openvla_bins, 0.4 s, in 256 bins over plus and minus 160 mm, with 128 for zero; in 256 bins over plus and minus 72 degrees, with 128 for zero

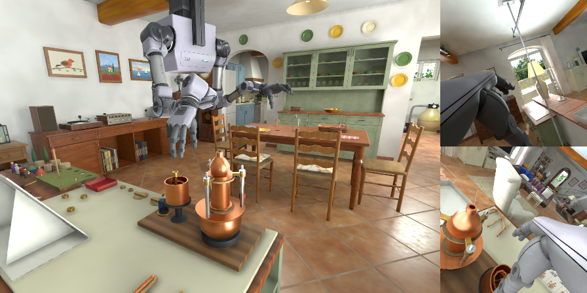R -107 8 683, 1 97 24, -32 23 -92, 96, tips 15 -12 123, 26 105 125, 5 107 125, -11 40 66, -27 38 60. L 316 -247 1122, 28 84 -46, -61 53 59, 96, tips 15 12 123, 26 -105 124, 5 -106 125, -16 -106 122, -40 -102 103. Base. Camera 467, -1 -97 -25

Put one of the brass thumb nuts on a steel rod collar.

68 138 145 129 134 129 244 128 133 129 128 124 129 128 125 128 128 128 129 128 127 129 128 128 128 128 128 128 255 128 128 128 128 128 128 128 128 128 128 128 128 128 128 128 128 128 128
